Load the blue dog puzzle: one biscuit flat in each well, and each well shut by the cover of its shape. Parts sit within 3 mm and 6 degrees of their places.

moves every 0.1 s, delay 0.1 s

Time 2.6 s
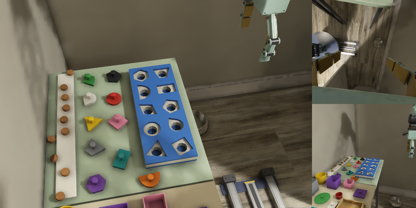C552 R578682465500600500480500598176e602500403

R453499498500500500460
R444502497500500500460
R442502497500500500460
R442503497500500501460
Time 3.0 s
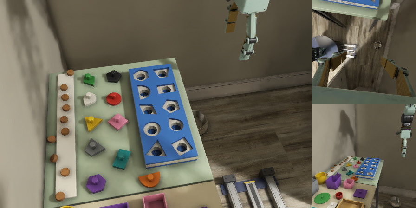C552 R558682464501600500480500598124e589503402

R442504497500500501460
R443504498500500502460
R442504497500500502460
R443505497500500502460
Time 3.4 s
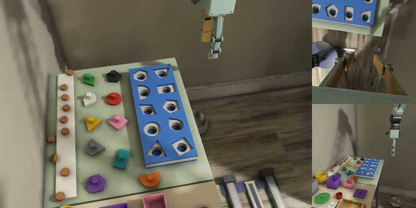C552 R534683462502600500480501598067e574509400

R442506497
R443506498
R443506497
R442506497
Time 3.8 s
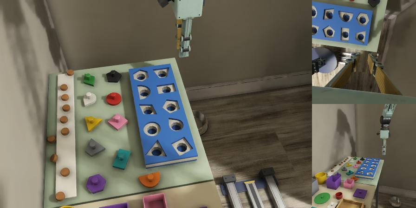C552 R509685460502600500480501598034e560517399

R442506498
R443506498
R443507498
R442507498
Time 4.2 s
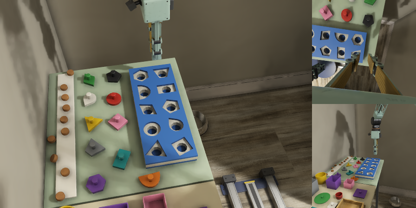C552 R485687459502600499480501598034e546526398

R443508497
R443507497
R443507498
R442508499
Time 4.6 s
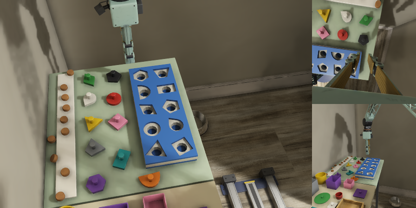C552 R461690457502600499480501598034e533539397

R442509498
R443509498
R443509498
R443510498
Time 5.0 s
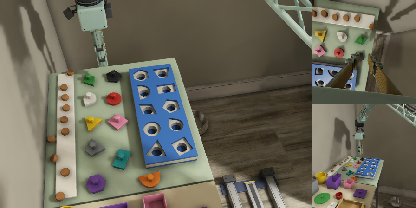C552 R437693455502600499480501598034e519557395

R444511498
R451512499
R459512499
R474511500501500503500
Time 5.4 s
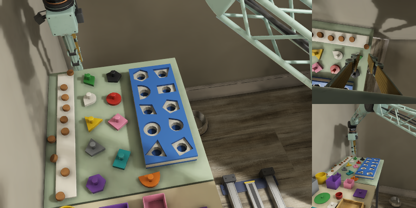C552 R415697453503600499480501598034e507578394

R486510501
R496506502
hold
R500500501
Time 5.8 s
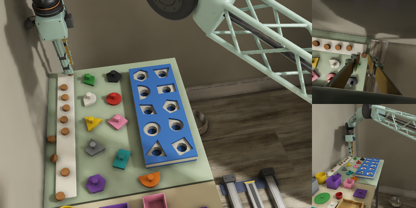C552 R410701453501600500480500598034e506582394

hold
hold
hold
R499504500
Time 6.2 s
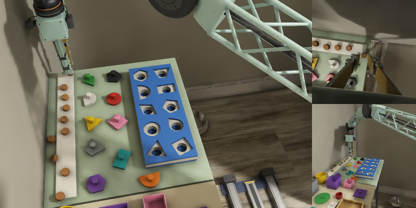C552 R410701453500600500480500598034e506582394

R498509499
R498511499
R499508500
hold
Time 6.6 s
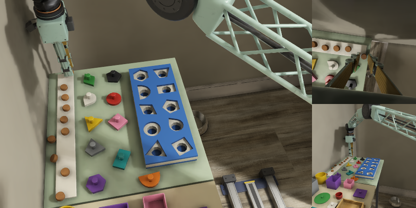C552 R409704453500600500480500598034e505584394

R500502500
R500500500500500500488
hold
R500500500
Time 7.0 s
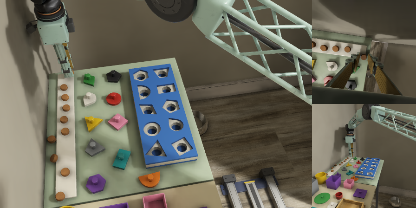C552 R409705453500600500480500598031e505584394

hold
hold
hold
R502493500
R507486499
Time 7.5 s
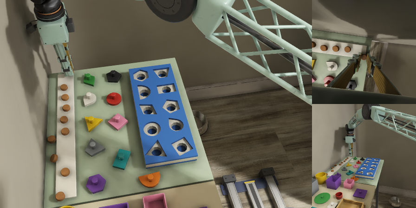C552 R409704453500600500480500598023e505584394

R523481499
R539482498
R549484497
R552487497
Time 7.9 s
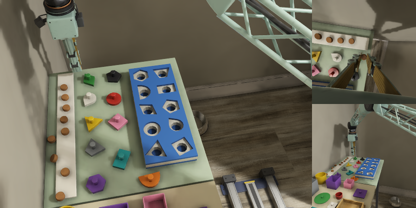C552 R423697452499600501480499598023e514563394

R554492497
R554492497
R554494497
R554495497
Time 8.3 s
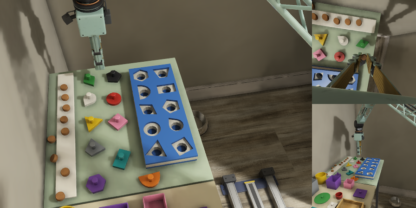C552 R446694452498600501480499598023e527543393

R554497497
R554497498
R554499498
R554499497
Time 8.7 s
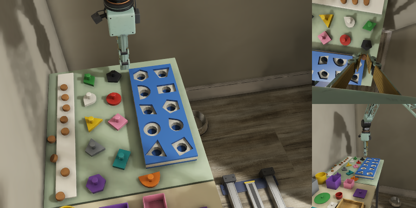C552 R469693451498600501480499598023e539530394

R554501497
R552502498
R545505498
R536506499
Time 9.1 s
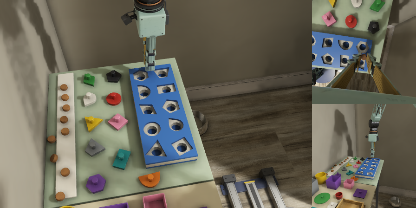C552 R490694450498600501480499598023e550521396

R522508499
R510509500
R502507500
hold
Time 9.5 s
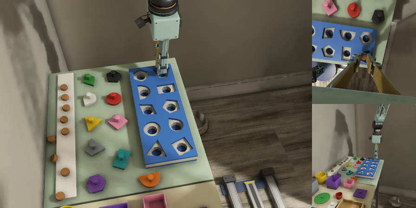C552 R497697450499600500480500598023e551521397

hold
R500500500
R500501500
R500504500
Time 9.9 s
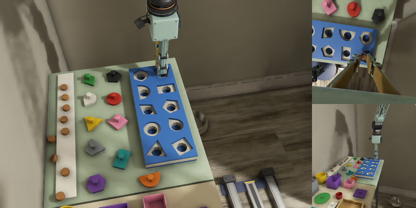C552 R496697450500600500480500598023e551522397

R500507500
R500507500
R500505500500500500511
hold
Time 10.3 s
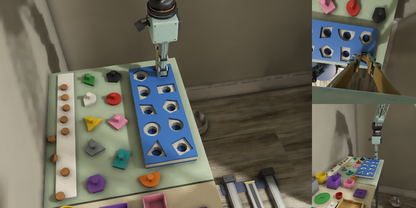C552 R496700450500600500480500598023e550523398

hold
hold
hold
hold
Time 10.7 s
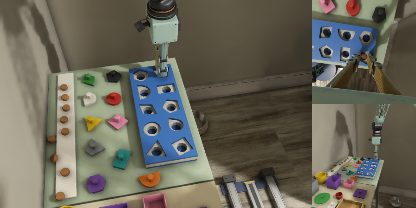C552 R496700450500600500480500598034e550523398

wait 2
R495494499
R488489498
R473486496500500501500
R459489495
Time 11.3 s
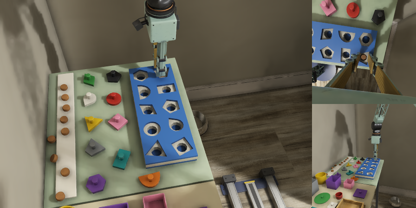C552 R493697449500600500480500598034e549523396

R449493493500500501500
R446496492
R445498492500500502500
R445499492
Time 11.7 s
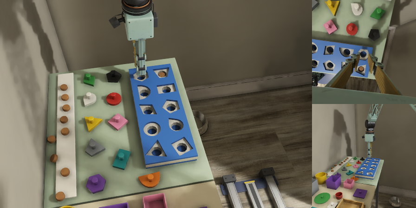C552 R472693446500600500480500598034e538529392

R446501492500500503500
R445502491
R446502492500500503500
R445503492500500504500
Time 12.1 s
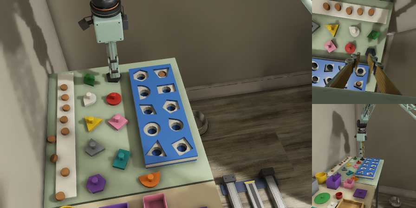C552 R449693442498600499480501598034e527539388

R446504492
R446505492
R446506492500500503500
R448508492500500504500
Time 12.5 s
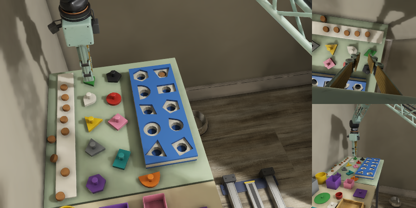C552 R427695438497600499480501598034e515553386

R454509493
R463510495
R476511498
R489511500
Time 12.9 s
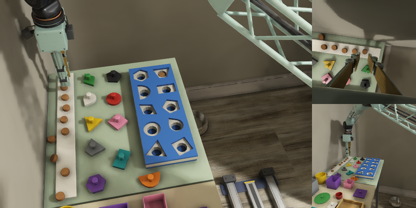C552 R409698434496600498480501598034e507566384

R497506500500500503500
R500502500
hold
hold
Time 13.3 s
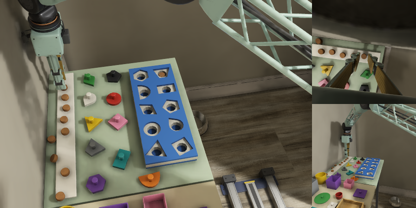C552 R407700434494600498480500598034e507566384

R500505500
R500510500
R500511500
R500507500
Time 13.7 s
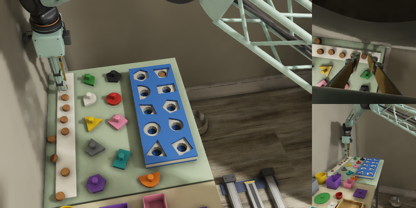C552 R407703434493600498480500598034e506568385

R500504500
hold
R500501500
R500500500500500500488
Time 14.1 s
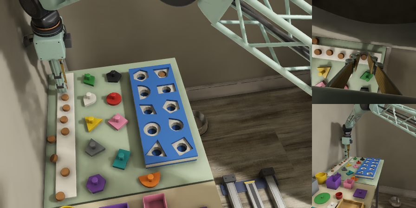C552 R407705434493600498480500598034e506568385

hold
hold
hold
hold
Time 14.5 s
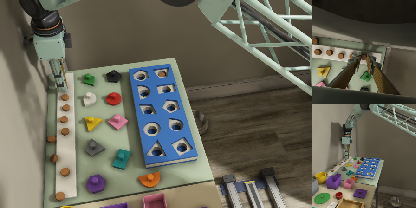C552 R407705434493600498480500598023e506568385

hold
R504493501
R510486502
R527481504
R543483506
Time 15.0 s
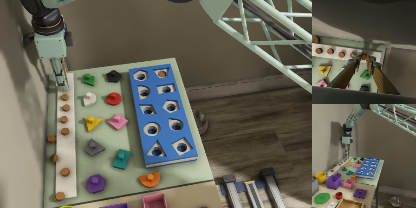C552 R410701435493600499480500598022e510561385

R554486508
R556488508
R557491508
R556492508
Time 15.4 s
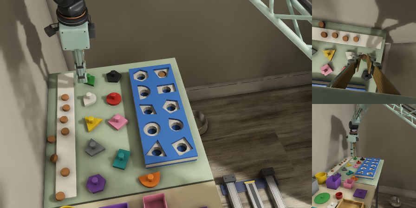C552 R432696438491600499480499598022e523542387

R556495508
R557496508
R557497509
R555499509
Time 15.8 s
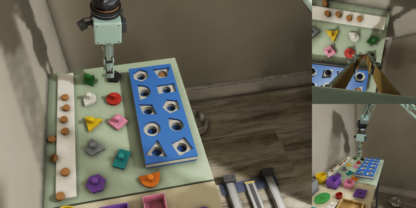C552 R456694442491600499480499598022e536530391

R549502507
R541505506
R525508504
R513510502
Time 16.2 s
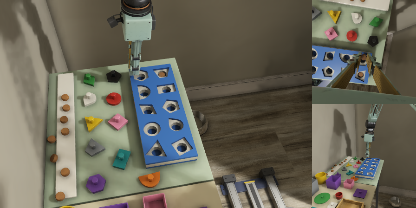C552 R476694446491600499480500598022e545525394

hold
hold
hold
hold
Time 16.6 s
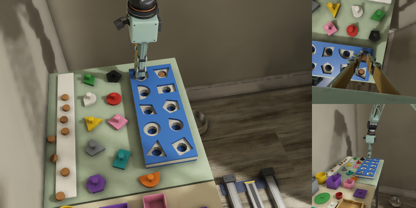C552 R477697446493600498480500598022e544526395

hold
R500504500
R500508499
R500508499
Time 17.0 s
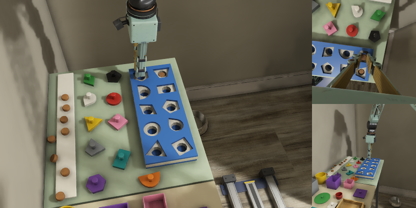C552 R477698446493600498480500598022e543527395

R500504500500500500511
hold
hold
R500500500
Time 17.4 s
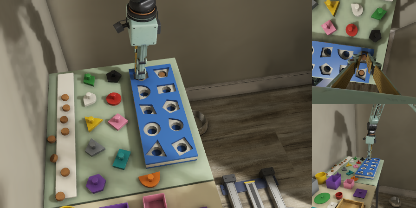C552 R477699446493600498480500598028e543528395

hold
hold
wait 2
R495494498
R488489496
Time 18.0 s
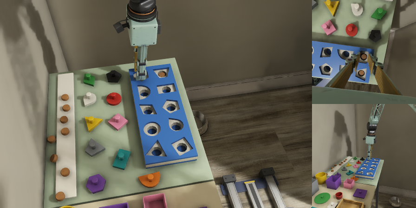C552 R477699446493600498480500598034e543527395

R472487491
R458491486
R448495483
R446497483501500500500
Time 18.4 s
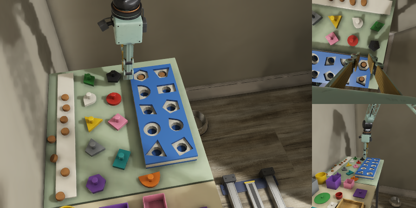C552 R461694440494600498480501598034e536530390

R446499483
R446500482
R446502482500500501500
R446504483
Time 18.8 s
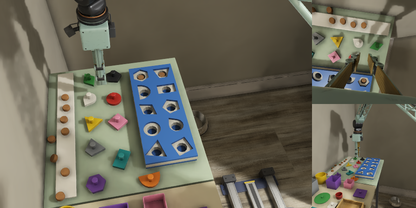C552 R438694432495600499480500598034e523539383

R446506483
R448507484
R454509485
R462510488
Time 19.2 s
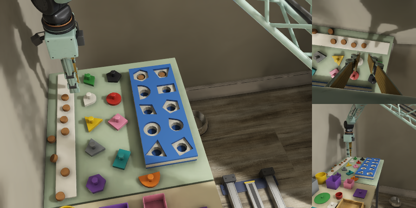C552 R417696425496600499480501598034e511553379

R477511493500500502500
R490511497
R497507500
hold
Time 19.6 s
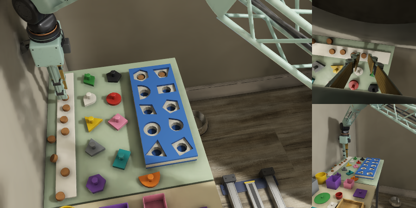C552 R411700422495600499480500598034e507559378

hold
hold
R500505500
R500510500
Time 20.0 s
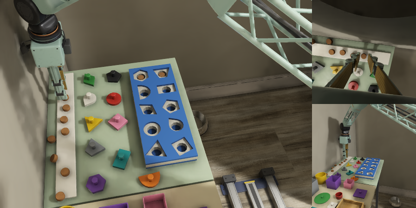C552 R411701423494600499480500598034e507559378

R500511500
R500508500
R500504500
hold
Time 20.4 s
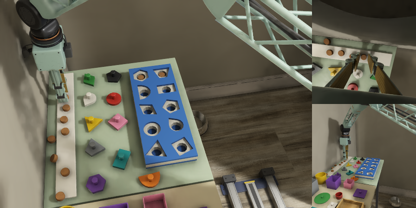C552 R410705423494600499480500598034e507561378

hold
R500500500500500500488
hold
hold
hold
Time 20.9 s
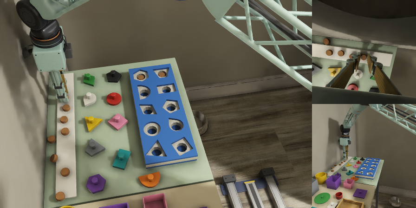C552 R410705423494600499480500598023e506561378

hold
hold
R503493500
R509485500
R524480502
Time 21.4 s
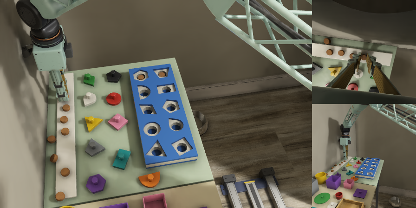C552 R412702422494600499480500598023e508558378

R540483503
R551486504500500499500
R554488504
R554491503
